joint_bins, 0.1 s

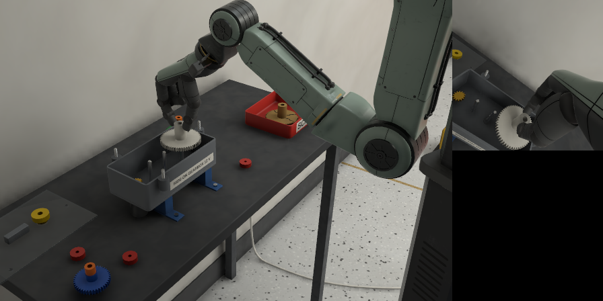R joints -27 -3 125 -2 -85 3, 474 216 958, 0 0 -100, 92 40 0, 7, tips 19 38 148, 21 74 150, 8 53 76, -13 51 68. Torso joints 735. Camera -471 643 1528, 74 -42 -53, -50 -87 0

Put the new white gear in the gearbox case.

128 126 123 128 135 128 0 128 128 128 128 128 128 128 128 128 128 128 128 128
